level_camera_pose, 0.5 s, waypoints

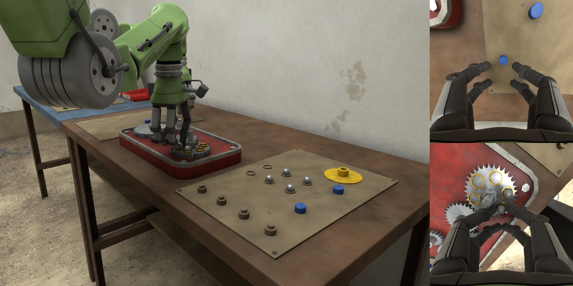R -101 239 713, 0 100 0, -34 0 -94, 14, tips 18 -15 146, 18 15 147, -18 8 144, -18 -7 144. L -125 250 1114, 0 100 0, -62 0 78, 36, tips 19 26 147, 18 -26 146, -18 -26 147, -18 25 147. Base. Camera 1082, 0 32 95, 100 1 0
R475560428500600500466500406014t500500500i500500500m500500500r500500500 L469563529500600500438500578036t500500500i500500500m500500500r500500500 B500500500

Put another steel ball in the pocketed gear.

R475560428500600500466500406025t500494500i500504500m500511502r500489502 Li500500501
